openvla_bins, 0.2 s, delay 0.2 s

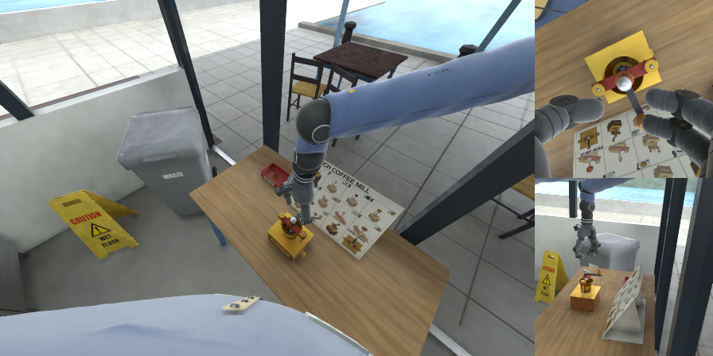R 101 111 678, -1 63 77, -28 -74 61, 40, tips 0 -32 159, 15 30 160, -15 31 160. Camera 887, 0 -64 -77

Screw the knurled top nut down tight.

128 122 121 128 128 128 68 128 128 128 128 128 128 128 128 128
